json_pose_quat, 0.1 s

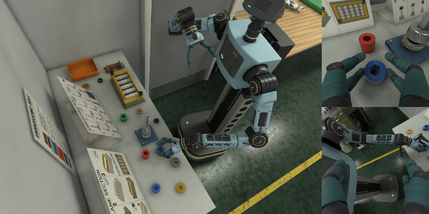R 292 22 1212, -26 73 -63, 91 -3 -41, 112, tips 19 -66 131, 19 66 131, -19 66 131, -19 -66 131. L 546 281 804, 83 -17 -53, -20 -98 1, 35, tips 19 26 131, 19 -26 131, -19 -29 132, -19 29 132. Base. Camera 719 673 1893, -19 -52 -83, -97 25 7
{"right": {"position": [0.292, 0.022, 1.212], "rotation": [0.404, -0.703, -0.569, -0.140], "gripper": 0.112, "thumb": [0.019, -0.066, 0.131], "index": [0.019, 0.066, 0.131], "middle": [-0.019, 0.066, 0.131], "ring": [-0.019, -0.066, 0.131]}, "left": {"position": [0.546, 0.281, 0.804], "rotation": [0.052, 0.872, -0.088, 0.480], "gripper": 0.035, "thumb": [0.019, 0.026, 0.131], "index": [0.019, -0.026, 0.131], "middle": [-0.019, -0.029, 0.132], "ring": [-0.019, 0.029, 0.132]}, "base": [0.000, 0.000, 0.000]}

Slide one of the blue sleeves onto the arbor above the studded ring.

{"right": {"position": [0.292, 0.022, 1.213], "rotation": [0.404, -0.702, -0.569, -0.140]}, "left": {"position": [0.540, 0.280, 0.846], "rotation": [0.050, 0.872, -0.084, 0.479], "index": [0.019, -0.026, 0.130], "middle": [-0.019, -0.022, 0.131], "ring": [-0.019, 0.022, 0.131]}}
